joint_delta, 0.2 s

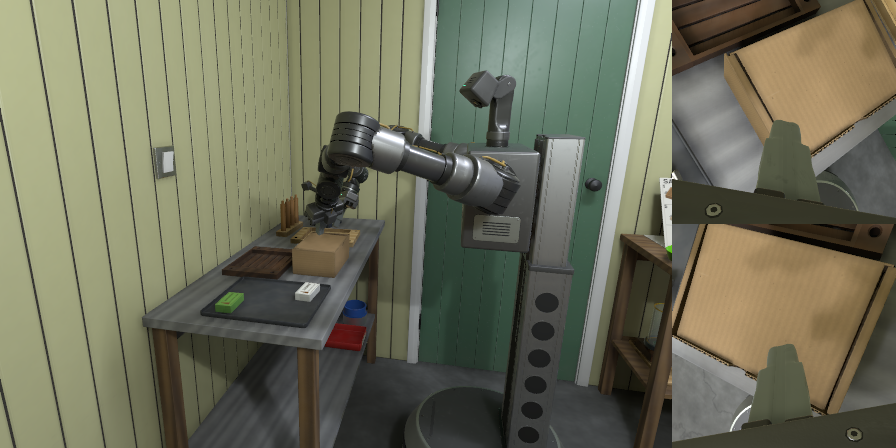R joints 104 26 -104 106 -50 -1 -41, 566 -60 140, 26 44 -86, 58 -78 -23, 0. L joints 115 34 -118 113 -38 1 -47, 566 119 163, 32 -47 -83, -63 -75 18, 0. Torso joints 659. Base. Camera 148 1344 522, 28 -93 -25, -96 -29 0

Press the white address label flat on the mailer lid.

R482550509537516454564500 L502438479386484594415501 B500500500
